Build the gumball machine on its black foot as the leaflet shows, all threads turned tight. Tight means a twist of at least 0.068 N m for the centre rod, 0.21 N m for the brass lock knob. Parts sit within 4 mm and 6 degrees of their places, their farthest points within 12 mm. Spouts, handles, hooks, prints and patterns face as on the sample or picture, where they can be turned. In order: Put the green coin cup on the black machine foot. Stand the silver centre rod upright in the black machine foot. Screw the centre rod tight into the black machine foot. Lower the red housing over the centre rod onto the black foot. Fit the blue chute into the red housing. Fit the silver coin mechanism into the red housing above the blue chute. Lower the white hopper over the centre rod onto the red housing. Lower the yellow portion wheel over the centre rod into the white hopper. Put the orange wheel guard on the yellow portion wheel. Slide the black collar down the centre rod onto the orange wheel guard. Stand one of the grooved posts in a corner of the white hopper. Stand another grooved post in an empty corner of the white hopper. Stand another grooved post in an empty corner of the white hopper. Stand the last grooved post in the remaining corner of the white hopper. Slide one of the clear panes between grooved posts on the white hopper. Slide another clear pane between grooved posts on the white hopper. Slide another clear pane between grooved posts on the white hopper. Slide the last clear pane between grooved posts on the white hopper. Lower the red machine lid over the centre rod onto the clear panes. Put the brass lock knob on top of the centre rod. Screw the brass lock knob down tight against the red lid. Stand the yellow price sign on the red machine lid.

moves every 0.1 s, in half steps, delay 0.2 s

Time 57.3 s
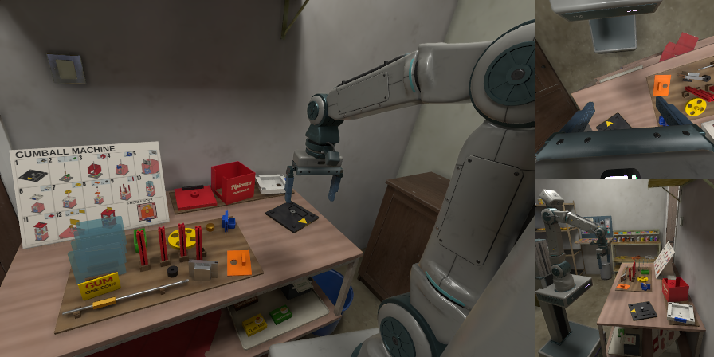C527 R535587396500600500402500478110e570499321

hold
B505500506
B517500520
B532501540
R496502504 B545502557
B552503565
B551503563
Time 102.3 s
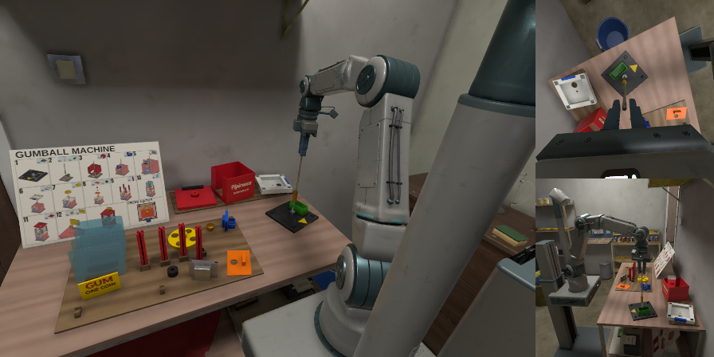C527 R538584472500600500524500403016e560511388

R503500500500376500500
R500502500500376500500
R500500500500380500500
R500500500500410500500
R500500500500444500484
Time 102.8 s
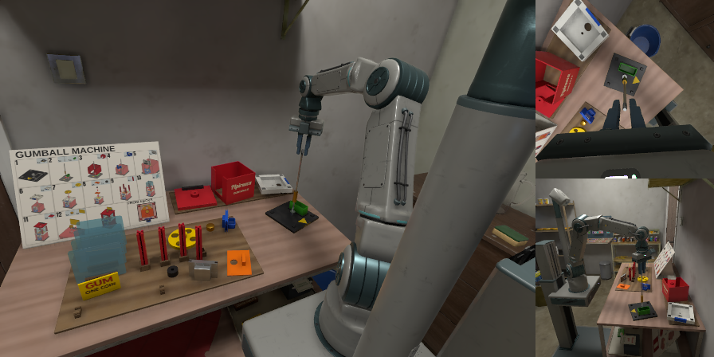C527 R538584472501600500599499488016e567512390

R500500500500474500500
R500500500
hold
R500500500500506500500
R500500500500530500500
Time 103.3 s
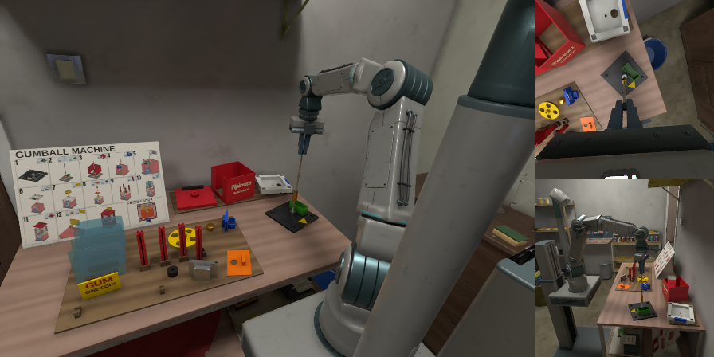C527 R538584472501600500599499514006e568513391

R500500500500560500500
R500500500500590500500
R500500500500612500500
R500500500500622500500
R500500500500624500500
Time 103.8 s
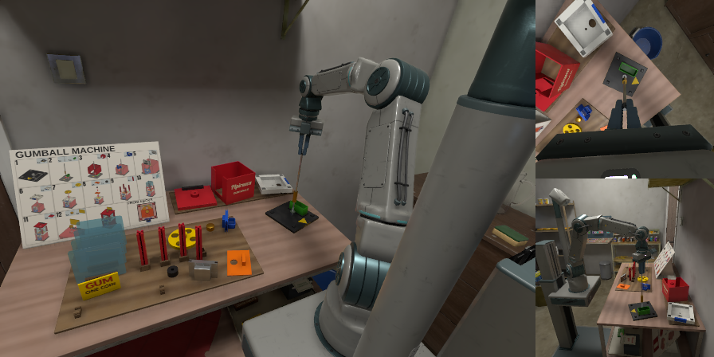C527 R538584472500600500590499456006e565512390

R500500500500624500500
R500500500500626500500
R500500500500626500500
R500500500500624500500
R500500500500624500500
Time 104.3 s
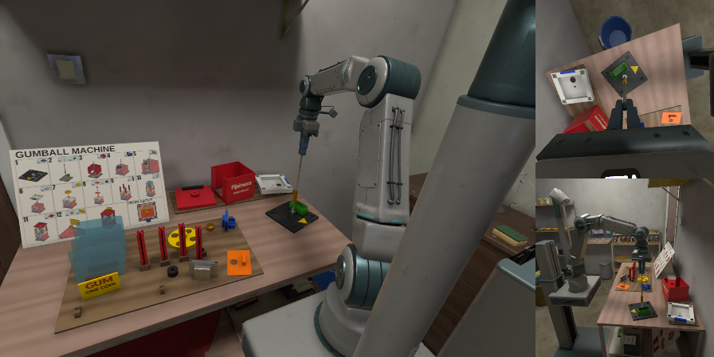C527 R538584472500600500501500400006e559511388

R500500500500626500500
R500500500500626500500
R500500500500624500500
R500500500500624500500
R499500499500624500500
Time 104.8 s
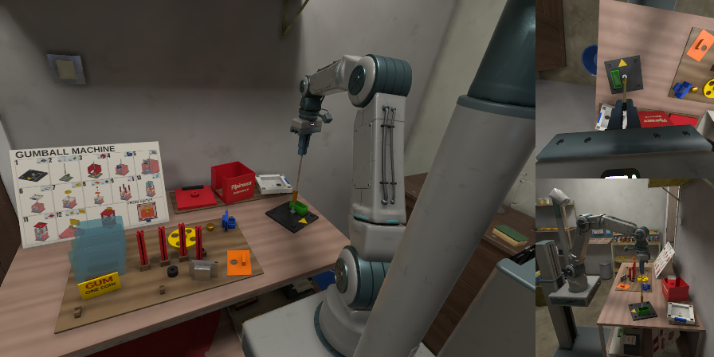C527 R538584472500600500411500454006e554510387

R499500499500626500500
R499500499500626500500
R499500499500626500500
R499500499500624500500e490500501
R499500499500624500500
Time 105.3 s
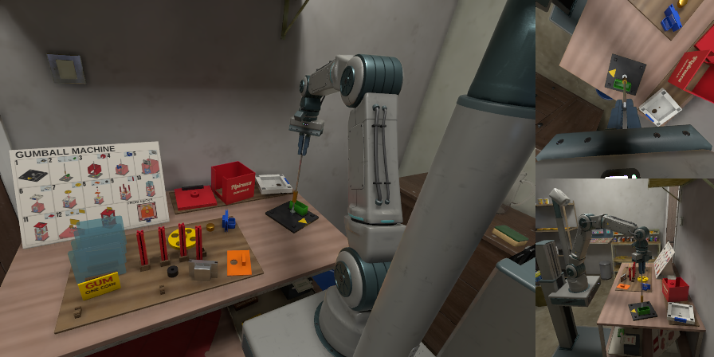C527 R538585472501600500419500559006e550510386

R500500500500624500500
R497500500500626500500
R497500500500626500500
R499500499500624500500
R497500500500624500500
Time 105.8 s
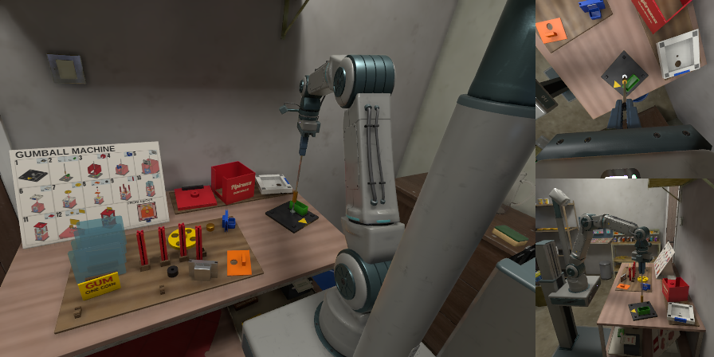C527 R538585472501600500516500599006e546510386

R497500500500624500500
R499500501500620500500
R497500500500590500500
R497500500500556500500
R499500501500526500500
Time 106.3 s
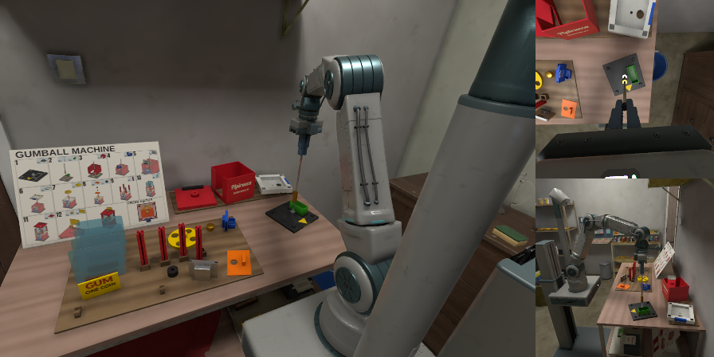C527 R538585472501600499592500538006e541511386

hold
hold
R497500500500500500510
R497500500500500500509
hold
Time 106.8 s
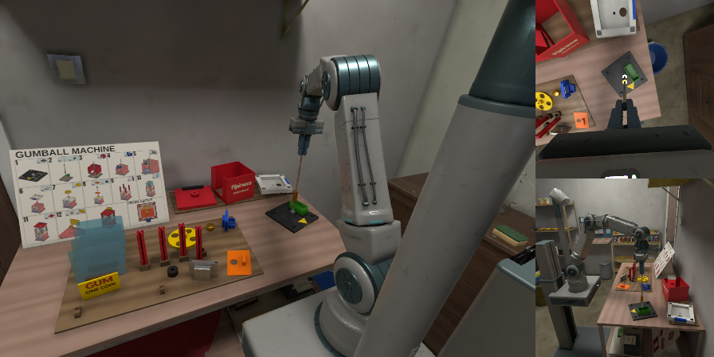C527 R538585472501600500596500527015e541511386

R503500500
R503500500500494500500
R501500499500470500500
R500500500500440500500
R501500501500408500500
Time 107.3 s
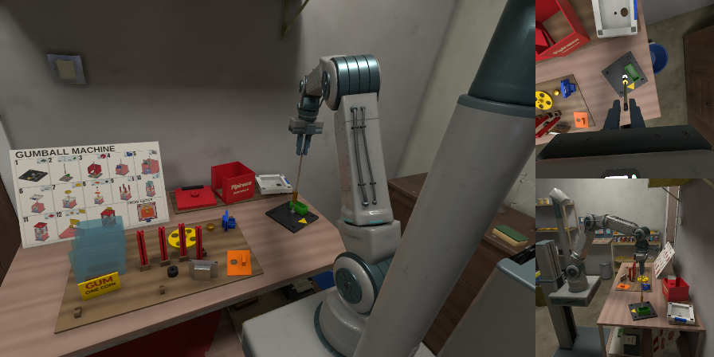C527 R538585472501600499594500534015e541511386

R501500501500388500500
R500500500500378500500
R501500499500374500500
R500500500500374500500
R500500500499376501500
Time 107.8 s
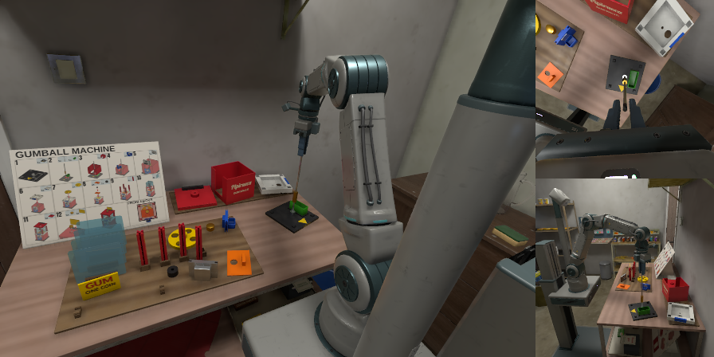C527 R538585472501600500526500597015e545511386

R500500500499376501500
R500500500500374500500
R500500500500374500500
R500500500500376500500
R500500500500376500500
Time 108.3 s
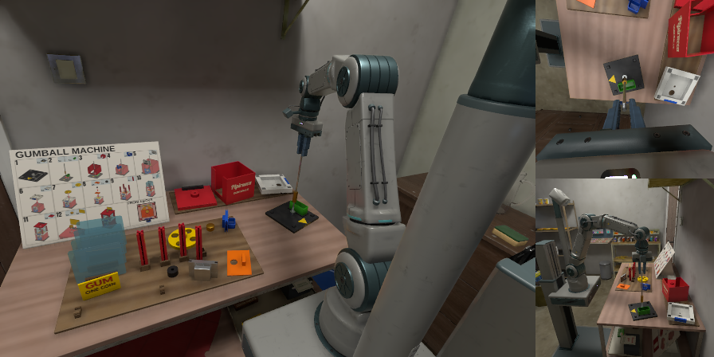C527 R538585472501600500425501566015e550510387

R500500500500374500500
R500498500500374500500
R500500500500376500500e524502505
R501500499500376500500
R501500499499374499500
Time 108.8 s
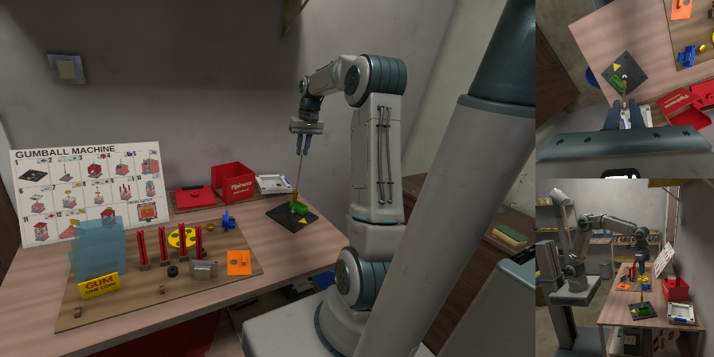C527 R538585472500600500407500463015e554510387

R500500500499374499500
R499500501500376500500
R501500501500376500500
R501500499500374500500
R500500500500374500500
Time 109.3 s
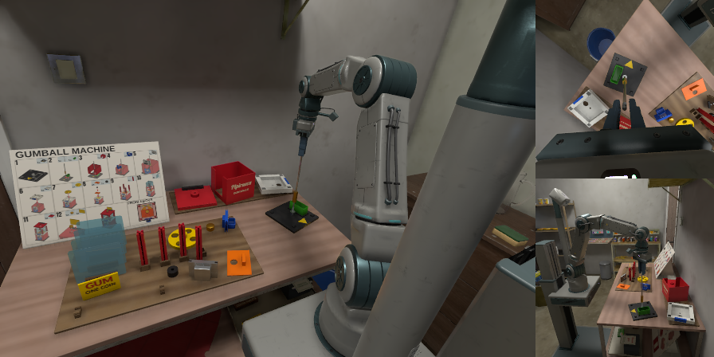C527 R538585472501600500491500400015e559511388

R500500500500376500500
R500498500500376500500
R500500500500374500500
R501500499500374500500
R501500499499382501500
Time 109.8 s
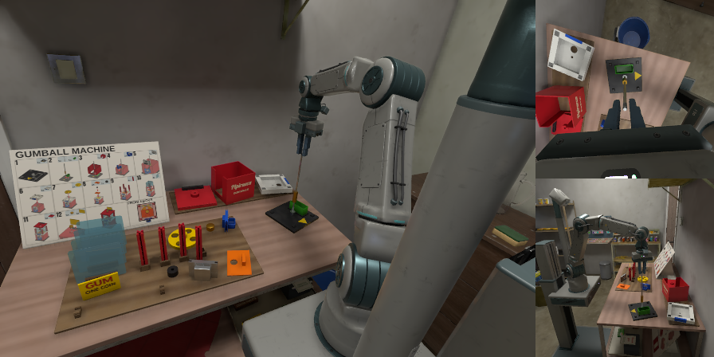C527 R538585472501600500586499448015e564512389

R500500500500410500500
R500500500500444500485
R500500500500474500500e513504504
hold
hold
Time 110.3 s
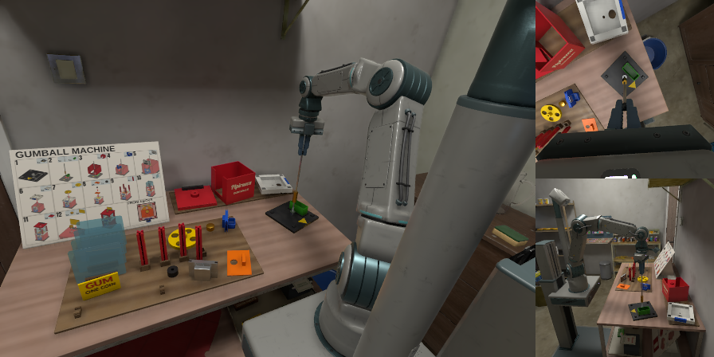C527 R538585472501600500599499514006e568513391

R500500500500504500500
R500500500500528500500
R500500500500560500500
R500500500500592500500
R500500500500612500500
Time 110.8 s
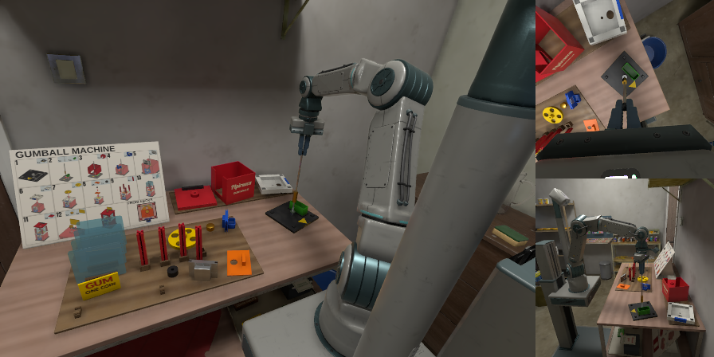C527 R538585472501600500600499494006e567512390

R500500500500622500500
R500500500500626500500
R500500500500626500500
R500500500500624500500
R500500500500624500500
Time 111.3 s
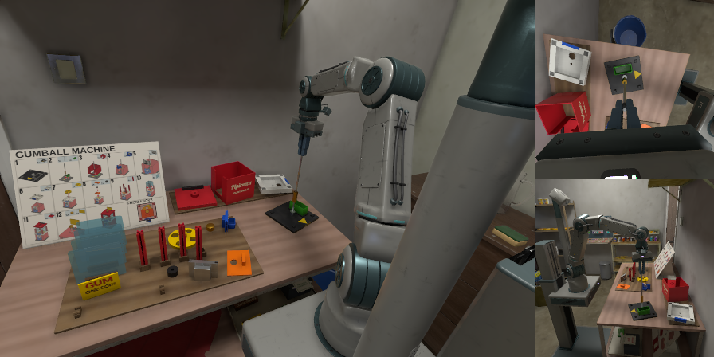C527 R538585472501600500544500410006e562511389

R500500500500626500500
R500500500500626500500
R500500500500624500500
R500500500500624500500
R499500499500626500500
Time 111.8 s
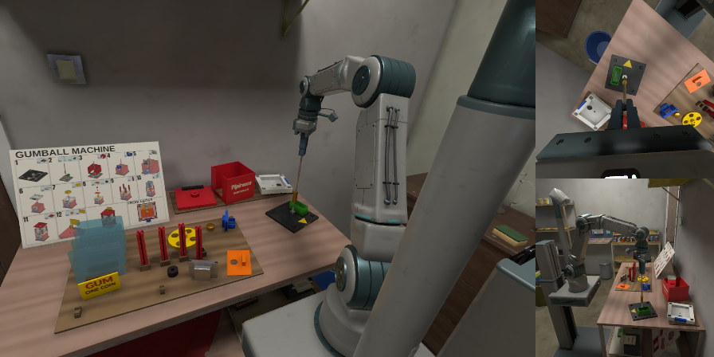C527 R538585472501600500440500420006e557511388

R500500500500626500500
R500500500500624500500
R500500500500624500500
R499500499500620500500
R500500500500594500500
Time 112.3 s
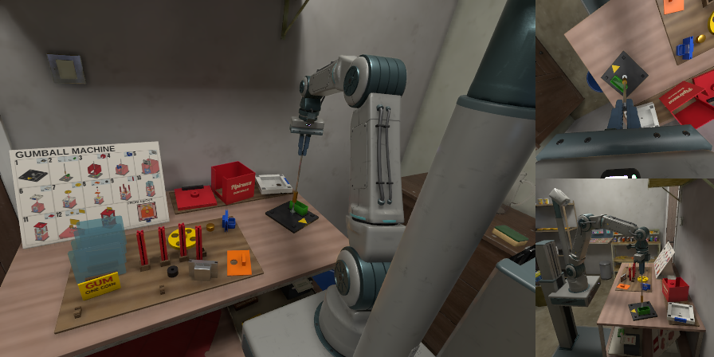C527 R538585472500600500400500507006e553510387

R500500500500482500500
hold
hold
hold
hold
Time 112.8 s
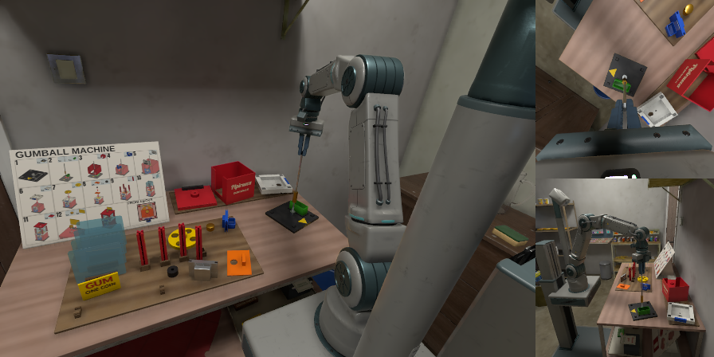C527 R538585472500600500405500530006e551510387

R500500500500524500500
R500500500500552500500
R500500500500578500500
R500500500500590500500
R500500500500574500500
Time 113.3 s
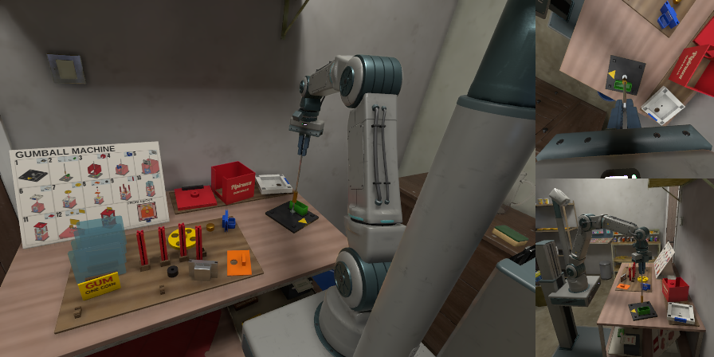C527 R538585472500600500419500558007e550510387

R500500500500548500500
R500500500500522500500
hold
R500500500500502500500
hold
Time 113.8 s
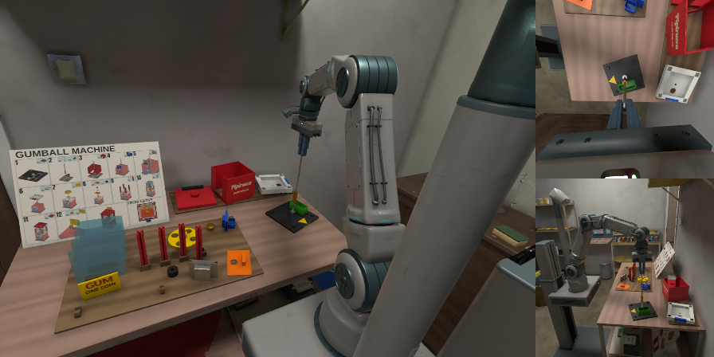C527 R538585472500600500446500584006e548510386

R500500500500502500514
hold
hold
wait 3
R500482500
R500464500
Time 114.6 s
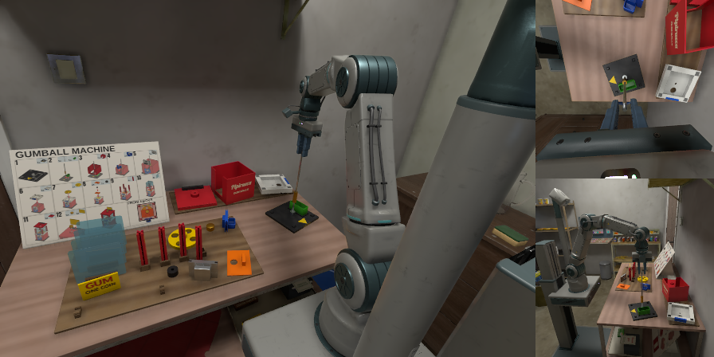C527 R538585472500600500447500585020e548510386

R497450500
R490450504501498499500
R472470511504498496500
R450496518504498493500
R427528526506496489500
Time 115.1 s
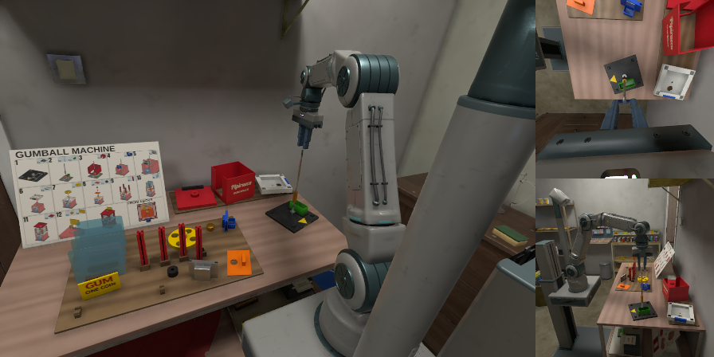C527 R537575473501600501446500584020e548510386

R413550534509494486500
R405564536512494486500
R402568536512494486500
R400570535512494486500
R399570536512494483513
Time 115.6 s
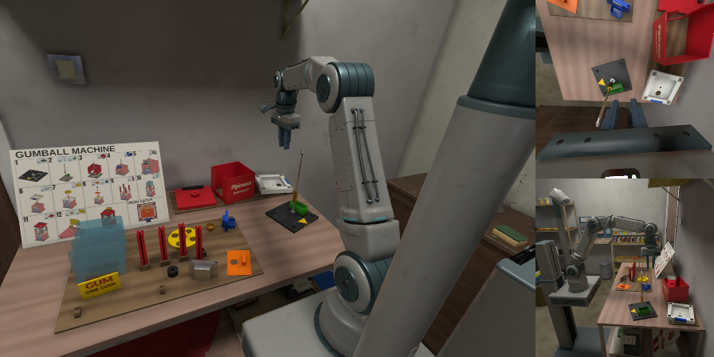C527 R516585480511599508443500582020e535517394

R402570536512494483500
R405572536512494486500
R417572530510496490500
R435568524509496492500
R462556515506498494500
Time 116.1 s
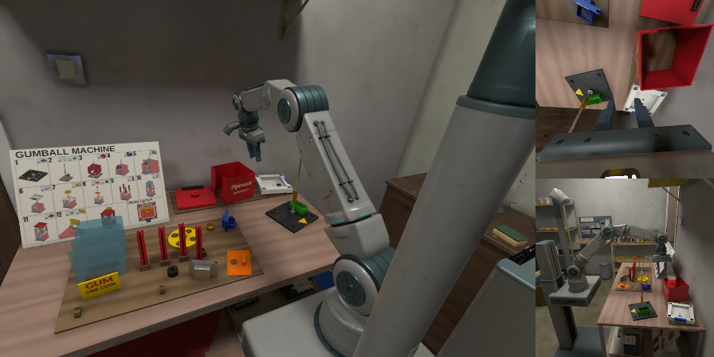C527 R491603490524595518439501579033e516534403

R481540507503498497500
R494520503
R500506500500500500500
R500500500
hold
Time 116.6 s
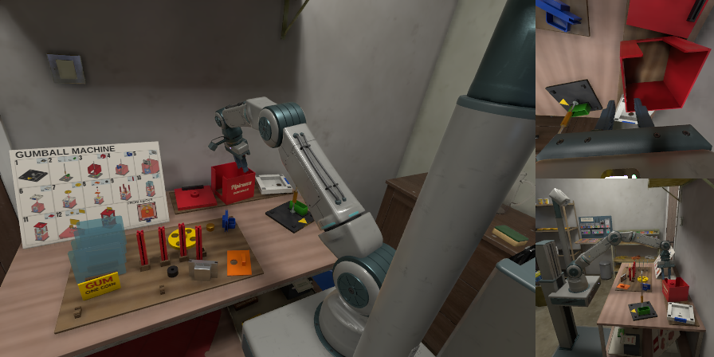C527 R484614492527594522437500578033e511541405

hold
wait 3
R500516500
R500534500
R500552500
R500558500
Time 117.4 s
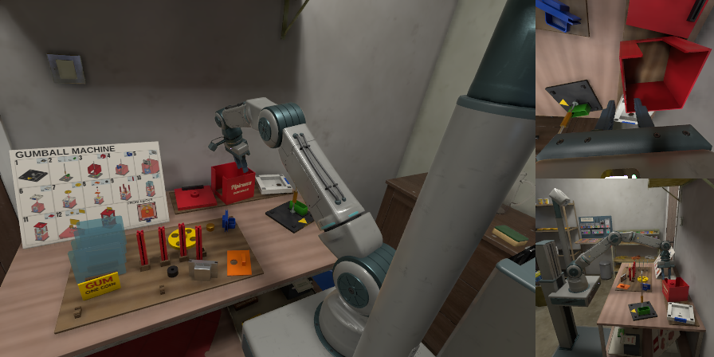C527 R484616492527594521438500578033e511542406

R501554499
R500540500
R500520500
hold
hold
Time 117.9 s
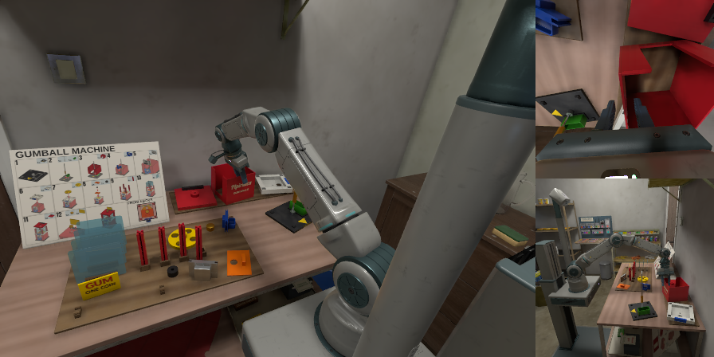C527 R484628492527594521438501578033e509545407

R500500500500500500467
hold
hold
hold
hold
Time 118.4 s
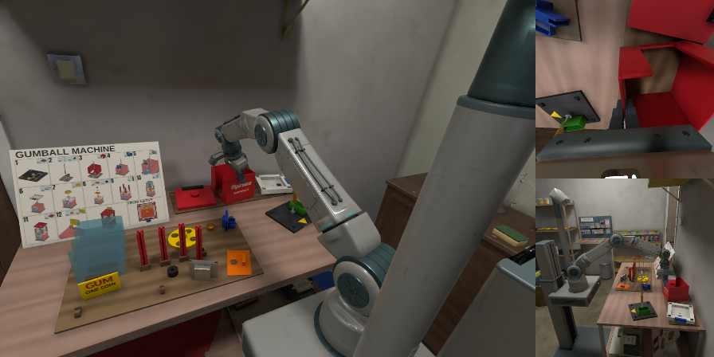C527 R484629492527594521438500578004e509545407

hold
R500480500
R500456500
R499418501
R500386500
R499364501
R500358500
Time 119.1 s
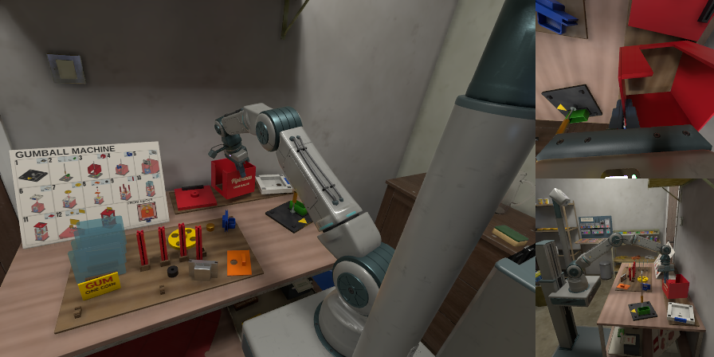C527 R484615492528594520437502578004e511542406

R503356500504498501500
R510358499504492501500
R533364499504476501500
R558378497501458501500
R581400494501442501500
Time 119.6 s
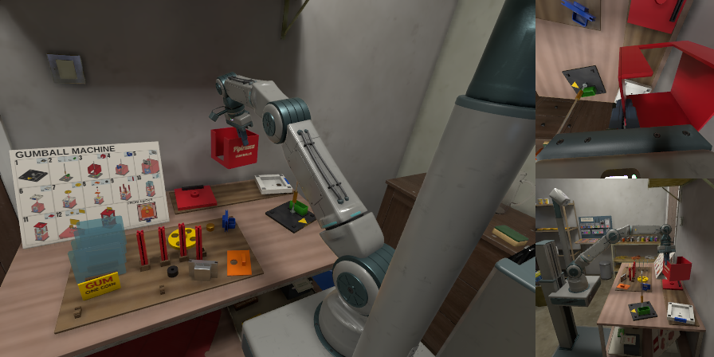C527 R486580492526594522432502573004e516535403

R593422493504434501500e597406442
R598440492504432501500
R599446490504430501500
R598450489501428501500
R596448488501428501500
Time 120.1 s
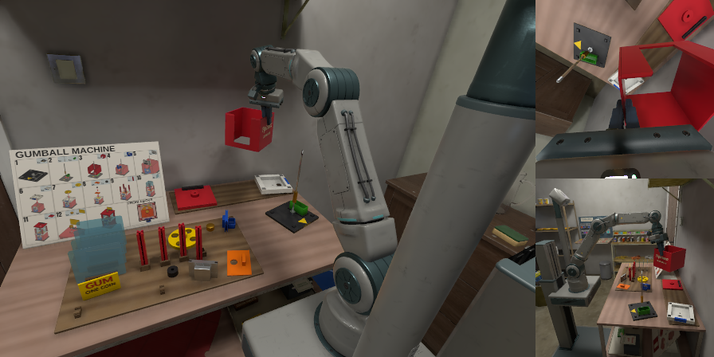C527 R509561490509594533403501523004e538515390

R598448489501430501500
R598448489501430501500
R596452488501430501500
R594458488501432501500
R581472489500442503500
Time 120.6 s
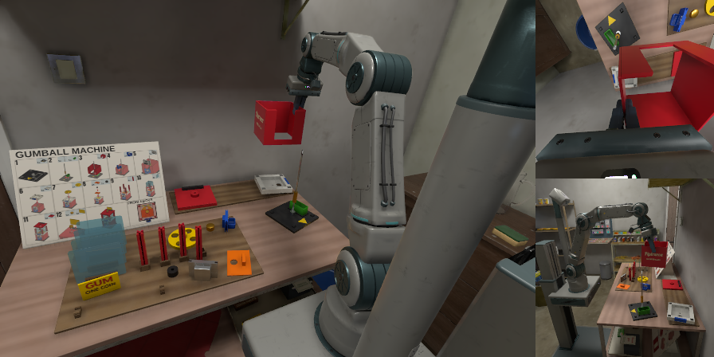C527 R534549487487594531409501459004e556508383

R564492491500454503500
R540520495500472503500
R518546496499486501500
R506580497
R501608499
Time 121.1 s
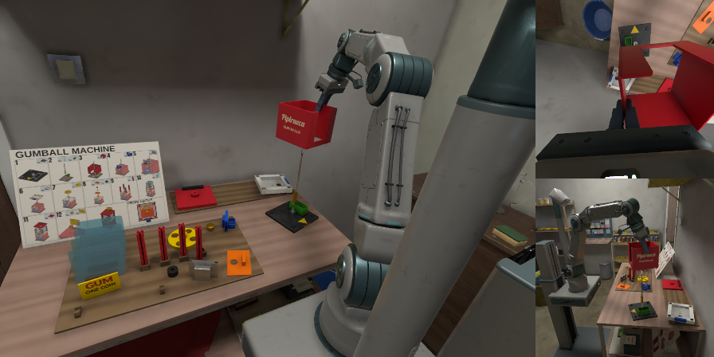C527 R549551485477594525429501430004e563508383

R501626499
R501632499
R501636499497500503500
R501636499
R500634497
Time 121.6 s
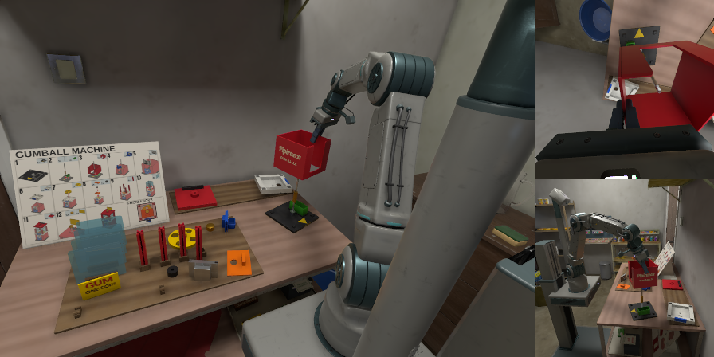C527 R549583485477594525429502430004e564509384

R499634499
R499624499
R501608499
R500578497
R500550497
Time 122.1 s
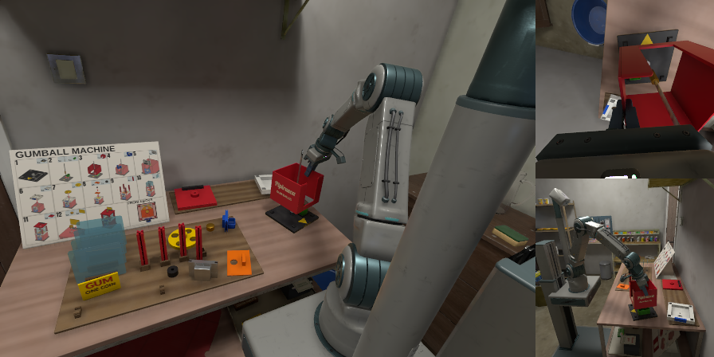C527 R549616485477594525429502430004e566515395

R499522499
hold
hold
hold
R500494497497500503500
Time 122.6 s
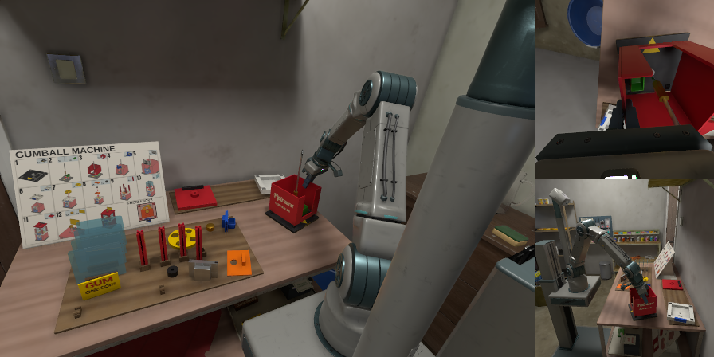C527 R549624485477594525429501429004e567518399

hold
hold
hold
R500496500499500504500
hold
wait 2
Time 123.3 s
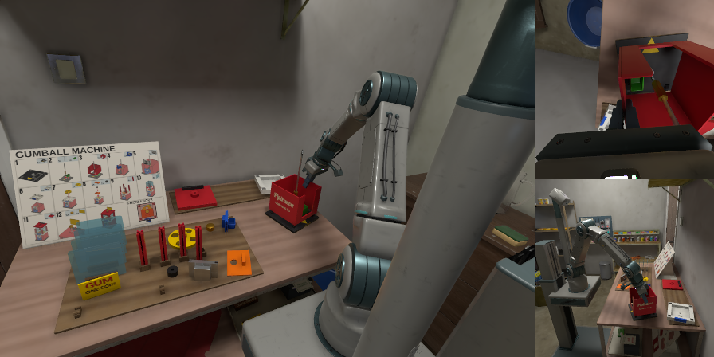C527 R549624485476594524429500429004e567518399

hold
hold
R500496497
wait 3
R500498497
R499502496
R499506496
R500508497
R500506497
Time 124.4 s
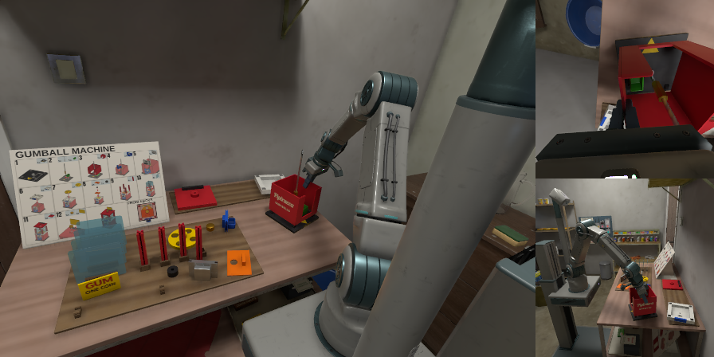C527 R549624485476594524429500429004e567518399

R500506497
R499506499
R500508500
R501508499
R500506497
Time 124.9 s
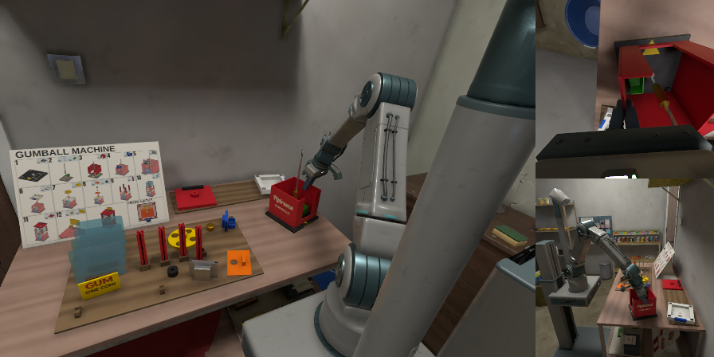C527 R549627484476594524429500429004e567519400

R500506497
R500510497
R500496500
hold
hold
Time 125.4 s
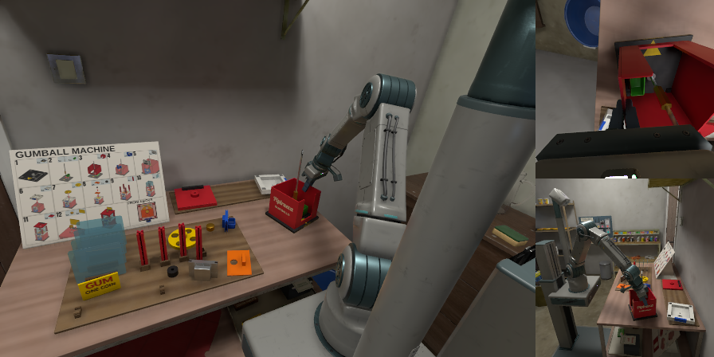C527 R549628485476594524429500429004e568519401

R500496497
hold
hold
R499500499500500500530
hold
hold
